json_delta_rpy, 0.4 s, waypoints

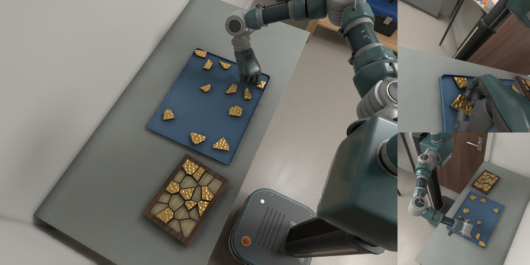R 414 -347 866, 0 0 -100, -81 58 0, 14, tips 18 26 106, 18 67 108, 7 44 70, -10 40 62, -22 40 57. Base. Camera 299 309 1759, 19 -38 -91, -89 -45 0

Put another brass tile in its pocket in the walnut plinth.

{"arm": {"position": {"x": -0.2, "y": 1.1, "z": 11.9}, "rotation": {"roll": 0.1, "pitch": 0.1, "yaw": -0.5}, "grip": 0.00, "thumb": {"thumb_x": 0.0, "thumb_y": 8.1, "thumb_z": -2.9}, "index": {"index_x": 0.9, "index_y": -8.9, "index_z": -3.9}, "middle": {"middle_x": 0.0, "middle_y": 0.0, "middle_z": -2.7}, "ring": {"ring_x": 0.0, "ring_y": 1.4, "ring_z": -2.7}, "little": {"little_x": 0.9, "little_y": 0.2, "little_z": -2.5}}, "base": {"forward": -0.1, "left": -0.1, "turn_left": 0.0}}
